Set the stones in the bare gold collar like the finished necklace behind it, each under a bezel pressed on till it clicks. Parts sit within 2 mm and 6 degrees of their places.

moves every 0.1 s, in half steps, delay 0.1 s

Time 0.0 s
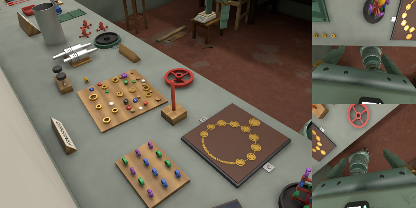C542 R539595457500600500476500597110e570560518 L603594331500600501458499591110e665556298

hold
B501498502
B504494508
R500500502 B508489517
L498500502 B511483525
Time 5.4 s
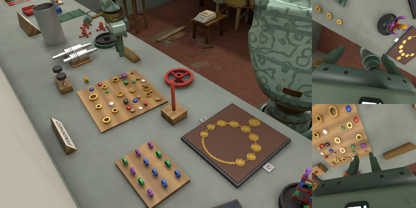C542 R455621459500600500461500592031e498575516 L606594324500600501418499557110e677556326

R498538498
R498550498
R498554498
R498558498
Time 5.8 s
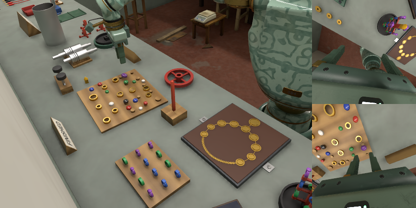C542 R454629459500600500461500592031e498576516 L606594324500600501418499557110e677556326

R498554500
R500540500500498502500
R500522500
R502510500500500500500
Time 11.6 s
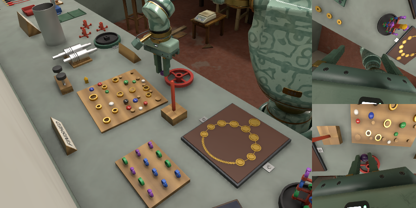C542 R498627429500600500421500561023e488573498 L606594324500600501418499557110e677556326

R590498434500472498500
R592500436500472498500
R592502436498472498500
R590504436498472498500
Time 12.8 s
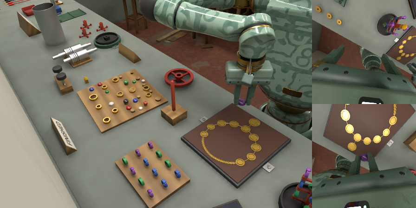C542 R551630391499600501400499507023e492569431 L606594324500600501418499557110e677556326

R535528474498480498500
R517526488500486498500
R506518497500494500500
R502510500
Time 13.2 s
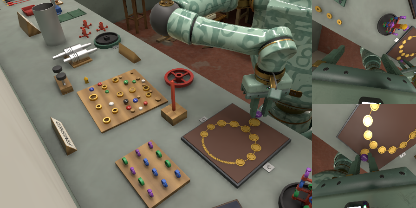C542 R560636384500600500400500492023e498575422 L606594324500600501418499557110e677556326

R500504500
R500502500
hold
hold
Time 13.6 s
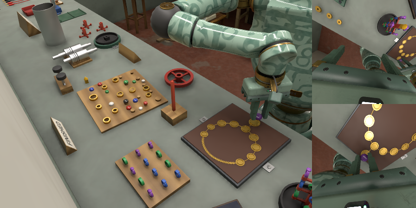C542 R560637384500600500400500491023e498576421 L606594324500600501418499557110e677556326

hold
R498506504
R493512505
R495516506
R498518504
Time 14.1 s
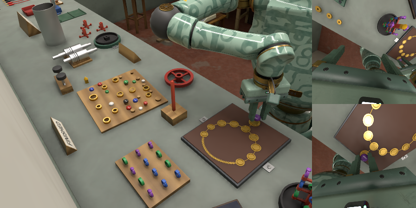C542 R559639385500600500400500491023e498577422 L606594324500600501418499557110e677556326

R500518502
R500514502
R500508500
R500504500
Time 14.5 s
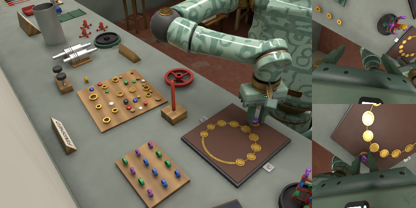C542 R559643385500600500400500491023e498580422 L606594324500600501418499557110e677556326

R500502500
hold
R500500502
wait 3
R500500500500500500510
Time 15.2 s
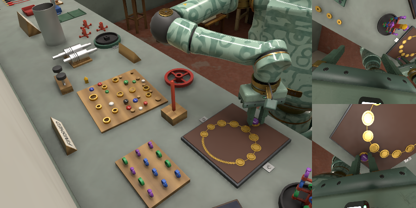C542 R559643385500600500400500491023e498580423 L606594324500600501418499557110e677556326

R500500500500500500507
hold
hold
R502492502
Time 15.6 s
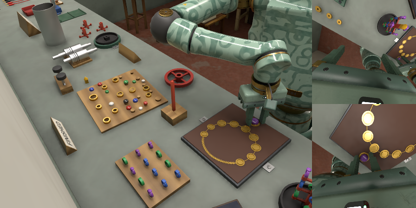C542 R559643385500600500400500491030e498580423 L606594324500600501418499557110e677556326

R502482502
R493468507
R478458518
R458454535e466472552
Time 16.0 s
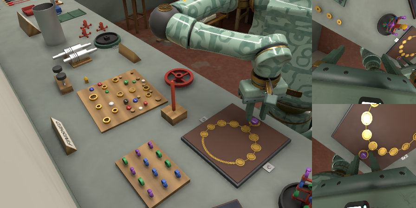C542 R557637387500600500400500491030e496575425 L606594324500600501418499557110e677556326

R434456553500498500500e454478581
R418464563
R412472566
R408478566
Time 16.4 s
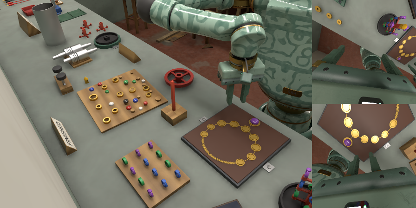C542 R543630397500600499400500490030e488572439 L606595324500600501418499557110e677556326

R404484564
R401488559
R397492555
R394494548
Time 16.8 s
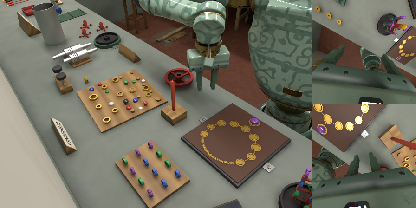C542 R523627409501600499400500490030e482572466 L606594324500600501418499557110e677556326

R393496542
R389500536
R386502529
R387504521
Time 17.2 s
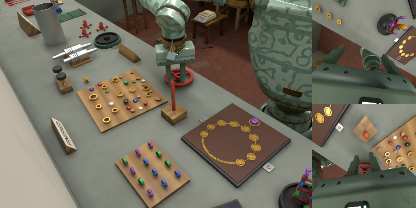C542 R500626417501600500400501490030e484573487 L606594324500600501418499557110e677556326

R386508515
R384512511
R385514505
R387516499
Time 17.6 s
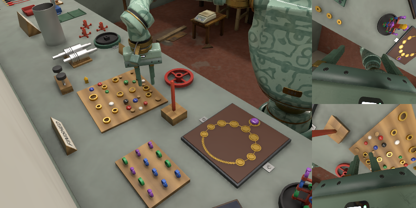C542 R476628420501600500400501490030e486575492 L606594324500600501418499557110e677556326

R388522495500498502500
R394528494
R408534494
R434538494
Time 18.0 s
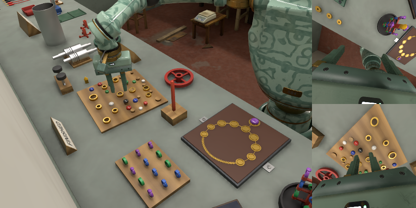C542 R453633419501600500401501489030e484577486 L606594324500600501418499557110e677556326

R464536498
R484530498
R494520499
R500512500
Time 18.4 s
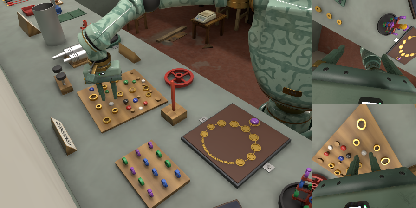C542 R446640418500600500401500489030e483580480 L606594324500600501418499557110e677556326

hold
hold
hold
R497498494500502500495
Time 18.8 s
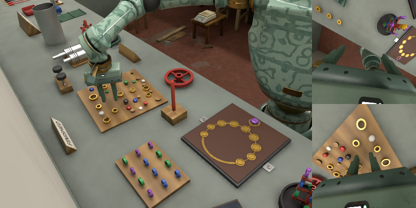C542 R446641418500600500401500489030e483580480 L606594324500600501418499557110e677556326

R494496485
R494500483500504500500
R495506489500506500500
R498506496500506500500
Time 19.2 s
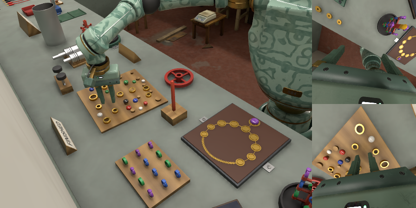C542 R445641415500600500400500492025e483580478 L606594324500600501418499557110e677556326

R498502500
R500500500
hold
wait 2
R495490491500502500500
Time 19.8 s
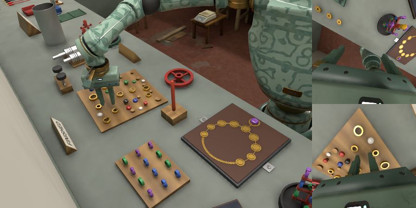C542 R445642415500600500400500494025e483581476 L606594324500600501418499557110e677556326

R488482481
R485484474500504500500
R483492472
R481500470500504500500
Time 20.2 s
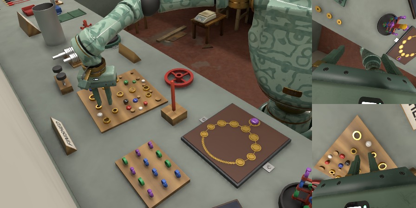C542 R442639411500600500400500496025e482580470 L606594324500600501418499557110e677556326

R483504470
R488508479500502502500
R493510487500502502500
R496506496
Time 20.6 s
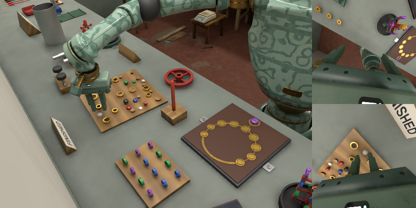C542 R439640406500600500400500498025e483581463 L606595324500600501418499557110e677556326

R498502500
hold
hold
hold
R500508500
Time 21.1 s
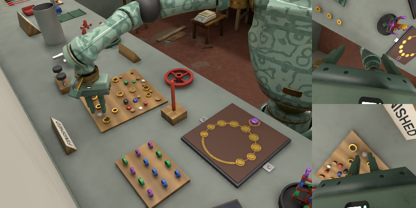C542 R438642405500600500400500498025e483582462 L606594324500600501418499557110e677556326

R498516502
R498518502
R500514502
R500510500
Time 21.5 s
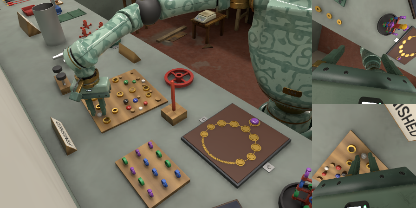C542 R438645405500600500400500498025e483583462 L606594324500600501418499557110e677556326

R500506500
hold
hold
hold
R502498500500500500488
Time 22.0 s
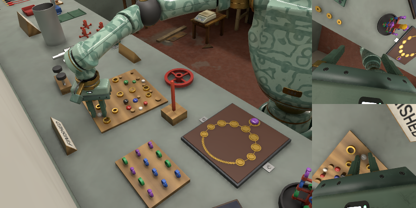C542 R438646405500600500400500498025e483584461 L606594324500600501418499557110e677556326

hold
R500498500500500500493
hold
R500492502
R502482502500500500504
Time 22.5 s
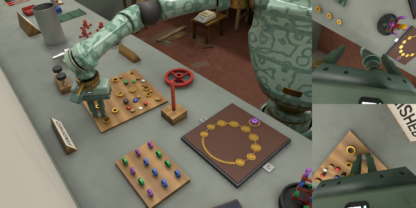C542 R438646405500600500400500498017e483584461 L606594324500600501418499557110e677556326

R511470495
R526462483e498476504
R548460467
R570464454
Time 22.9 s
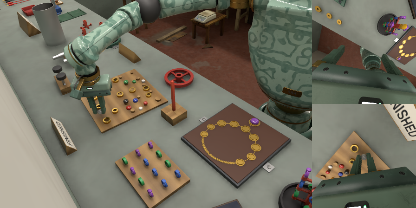C542 R442639403500600500400500498017e482579462 L606594324500600501418499557110e677556326

R585470445
R591478442
R593484444
R595486446
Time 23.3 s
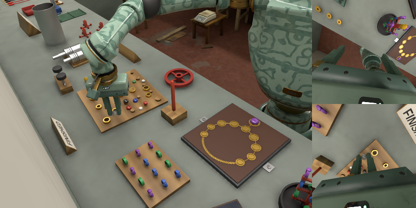C542 R457634393499600500400499498017e483578460 L606594324500600501418499557110e677556326

R596488453
R600492457
R601494463
R604496468
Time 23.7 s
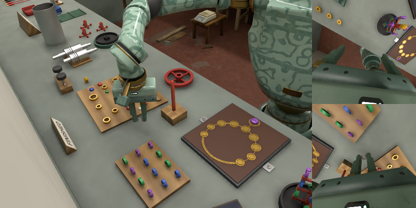C542 R478632382500600500400500498017e483576454 L606594324500600501418499557110e677556326

R606498474
R607500480
R608500488
R609502494
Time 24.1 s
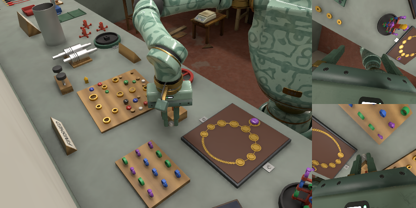C542 R500632376500600500400500499017e485574447 L606594324500600501418499557110e677556326

R609502500
R608504504
R608506508
R607508512
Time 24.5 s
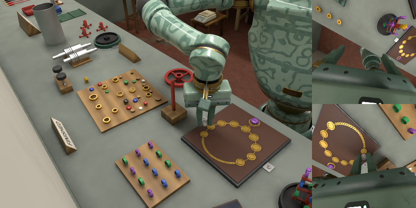C542 R523632376500600500400500498017e488572439 L606594324500600501418499557110e677556326

R601510514
R593512515
R573516512500498500500
R545520507
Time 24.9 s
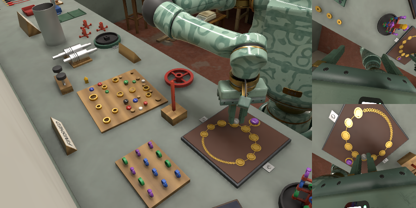C542 R545635379500600500400500498017e493571429 L606594324500600501418499557110e677556326

R522520504
R506516503
R502510502
R500504500
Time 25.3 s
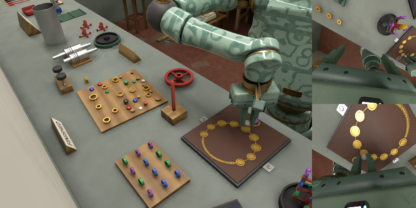C542 R551639380500600500400500498017e496573425 L606594324500600501418499557110e677556326

hold
hold
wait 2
R500506500
R500514502
